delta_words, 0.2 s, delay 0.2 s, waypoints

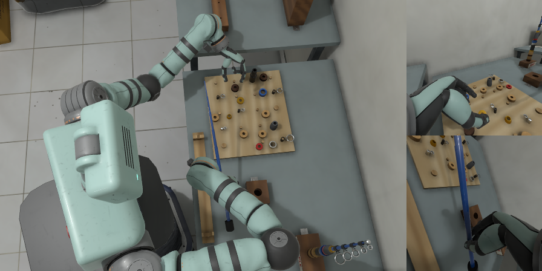R 61 1188 237, -10 93 -34, 92 22 31, 5, tips 12 31 104, 18 49 106, 3 47 105. L 101 1181 640, -3 74 -67, -100 -1 4, 26, tips 13 -13 104, 13 -66 106, 5 -37 62. Base. Camera 1305, 0 94 34, 100 0 0

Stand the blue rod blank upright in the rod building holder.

R right 41 up 28 away 6 tipaway 15 ccw 7 tipleft 6 close 5t501506498i500495498m500498499 L right 0 open 1t500500500i501500499m500500500 B500499500
